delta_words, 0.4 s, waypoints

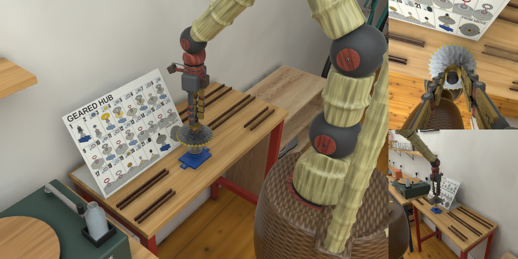R -3 729 1043, 1 100 0, 40 0 92, 34. Base. Camera 919, 0 60 80, 100 1 0

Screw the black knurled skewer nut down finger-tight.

R right 1 up 1 near 1 ccw 22 close 2 B500500500
